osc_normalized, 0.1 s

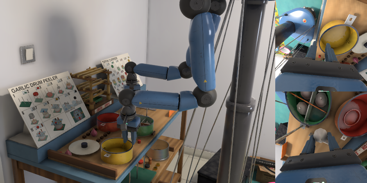R 488 -119 921, -7 0 -100, 79 61 -6, 43. L 317 261 897, 2 -18 -98, 100 6 0, 30. Base. Camera -168 1253 1480, 40 -87 -30, -91 -42 3

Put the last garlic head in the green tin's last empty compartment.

[-0.078, 0.061, -0.035, -0.001, -0.021, 0.069, 0.29, -0.002, -0.006, -0.013, -0.006, 0.003, -0.014, 0.36, 0.000, 0.000, 0.000]
